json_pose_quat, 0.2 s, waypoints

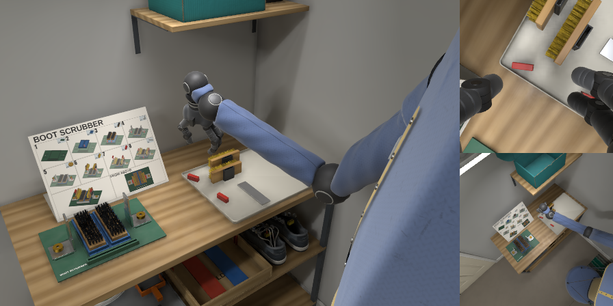R 864 -444 189, 13 -23 -96, -98 -15 -10, 73, tips 0 -48 177, 15 47 178, -15 47 178. Base. Camera 83 538 901, 48 -71 -52, -83 -56 1
{"arm": {"position": [0.864, -0.444, 0.189], "rotation": [0.043, 0.747, -0.651, 0.128], "gripper": 0.073, "thumb": [0.000, -0.048, 0.177], "index": [0.015, 0.047, 0.178], "middle": [-0.015, 0.047, 0.178]}, "base": [0.000, 0.000, 0.000]}

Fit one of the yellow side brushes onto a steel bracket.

{"arm": {"position": [0.847, -0.475, 0.187], "rotation": [0.035, 0.693, -0.710, 0.121], "gripper": 0.074, "thumb": [0.000, -0.049, 0.177], "index": [0.015, 0.048, 0.178]}}
